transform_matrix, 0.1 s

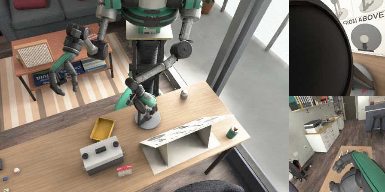R 622 -348 495, 69 30 -66, 41 -91 1, 27, tips 15 26 125, 24 67 126, 7 68 126, -10 40 66, -21 39 59. L 461 -23 83, 0 -1 -100, -31 -95 1, 18, tips 15 -31 124, 23 -64 125, 6 -64 125, -10 -41 64, -21 -39 58. Base. Camera 1107 -125 1109, -59 7 -80, 5 100 4
right matrix: 0.597 0.406 0.692 0.622 0.272 -0.914 0.302 -0.348 0.755 0.007 -0.656 0.495; gripper: 0.027; thumb: 0.015 0.026 0.125; index: 0.024 0.067 0.126; middle: 0.007 0.068 0.126; ring: -0.010 0.040 0.066; little: -0.021 0.039 0.059
left matrix: 0.952 -0.306 -0.002 0.461 -0.306 -0.952 -0.010 -0.023 0.001 0.010 -1.000 0.083; gripper: 0.018; thumb: 0.015 -0.031 0.124; index: 0.023 -0.064 0.125; middle: 0.006 -0.064 0.125; ring: -0.010 -0.041 0.064; little: -0.021 -0.039 0.058
base: 0.000 0.000 0.000

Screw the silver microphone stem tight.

right matrix: 0.597 0.406 0.692 0.622 0.272 -0.914 0.302 -0.348 0.755 0.008 -0.656 0.496; gripper: 0.028; thumb: 0.015 0.026 0.124; middle: 0.007 0.069 0.125
left matrix: 0.900 -0.436 -0.003 0.461 -0.436 -0.900 -0.009 -0.023 0.001 0.010 -1.000 0.082; gripper: 0.002; thumb: 0.017 -0.054 0.116; index: 0.023 -0.053 0.122; middle: 0.005 -0.053 0.121; ring: -0.010 -0.041 0.061; little: -0.020 -0.039 0.055
